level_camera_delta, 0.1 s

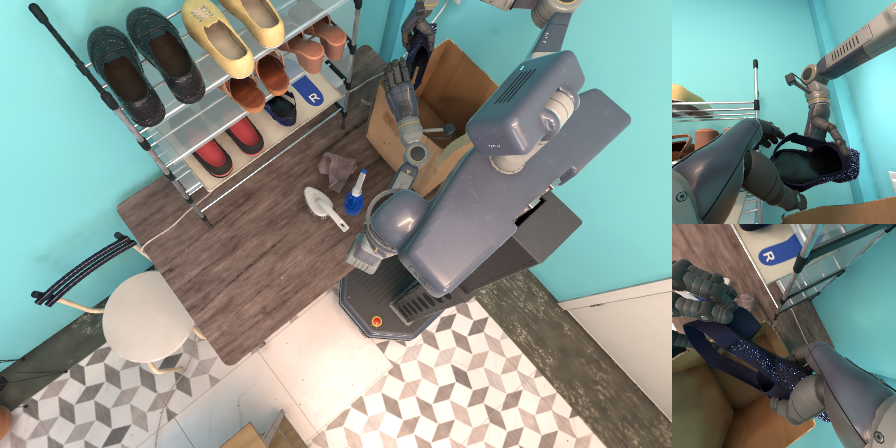R 309 1018 865, 53 78 -33, -74 61 28, 39, tips 15 24 124, 21 79 125, 3 78 126, -13 75 121, -28 74 109. L 248 1007 755, 7 35 94, 45 83 -34, 88, tips 15 5 124, 21 -99 125, 4 -98 125, -12 -99 122, -28 -98 106. Base. Camera 1467, 5 95 30, 100 -5 0

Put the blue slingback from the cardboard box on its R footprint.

R500499499500500500485t501541482i499475494m501483495r501493499l500500500 L502506515500500499499t500500500i500500500m500500500r500500500l500499500 B500500500
